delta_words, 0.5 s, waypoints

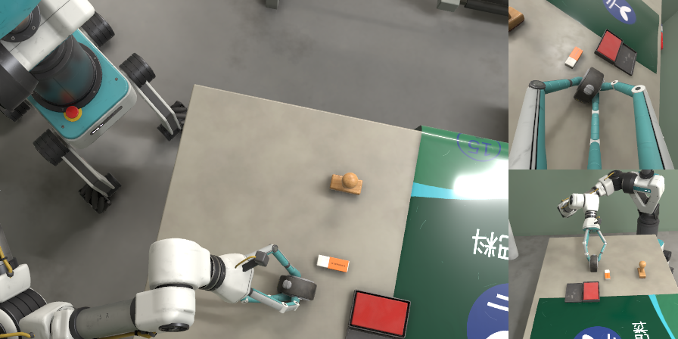R 82 1247 -12, 70 70 -15, -21 0 -98, 24, tips 0 -28 198, 8 11 196, -8 11 195. Camera 1292, 1 98 17, 100 -1 0

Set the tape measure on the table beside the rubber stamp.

R left 1 up 23 close 16t500524494i494481496m507483496
